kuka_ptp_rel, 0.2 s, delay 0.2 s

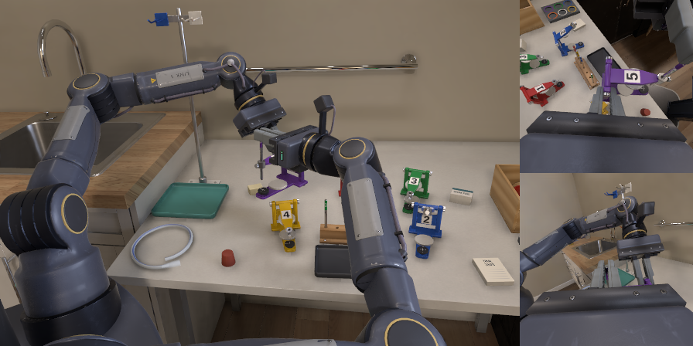R joints 17 92 93 78 -31 49 -59, 476 179 295, -27 96 -1, 96 27 -7, 6. L joints 55 53 80 79 145 -72 -60, 549 236 213, 18 -65 -74, -97 -26 0, 11. Torso joints 485. Camera 111 -533 615, 40 80 -45, 88 -47 -7

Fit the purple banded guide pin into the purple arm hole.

R: PTP_REL {A1 0.15, A2 0.36, A3 -0.03, A4 0.17, A5 -0.04, A6 -0.13, A7 -0.38}
R: GRIP(7.6)
L: GRIP(0.0)
